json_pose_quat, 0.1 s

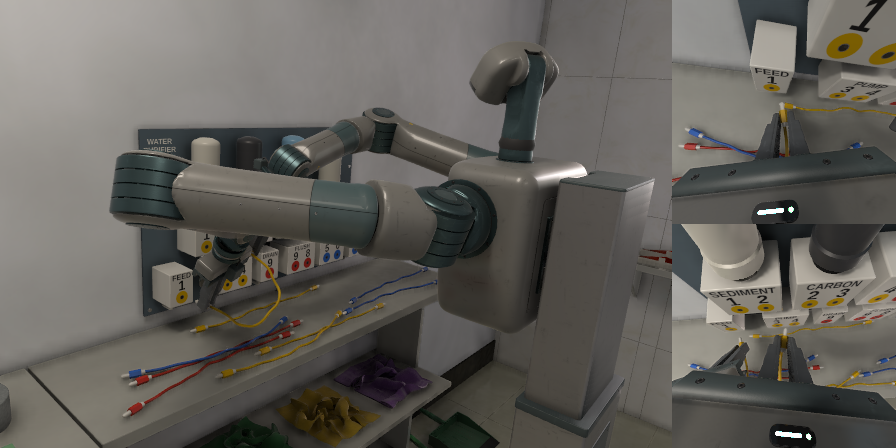R 592 185 209, 51 -4 -86, -22 -97 -8, 14. L 604 301 103, 52 -7 -85, 19 -96 20, 14. Camera -341 969 590, 63 -74 -25, -75 -66 6
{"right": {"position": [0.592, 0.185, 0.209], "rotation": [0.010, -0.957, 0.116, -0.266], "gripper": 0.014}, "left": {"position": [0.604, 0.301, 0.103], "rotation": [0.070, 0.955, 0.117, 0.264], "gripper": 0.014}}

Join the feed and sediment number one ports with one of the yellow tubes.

{"right": {"position": [0.606, 0.242, 0.216], "rotation": [0.037, -0.962, 0.045, -0.267], "gripper": 0.000}, "left": {"position": [0.607, 0.323, 0.107], "rotation": [0.098, 0.959, 0.048, 0.261], "gripper": 0.000}}
